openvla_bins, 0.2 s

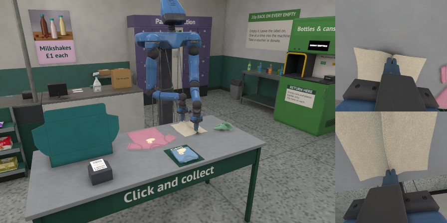R 140 79 2097, 1 94 33, -90 15 -40, 2. L 244 152 1892, 1 94 33, -90 15 -40, 2. Base. Camera 830, -1 -94 -34

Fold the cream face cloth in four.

122 111 118 125 129 126 1 123 111 118 125 127 126 1 128 128 128
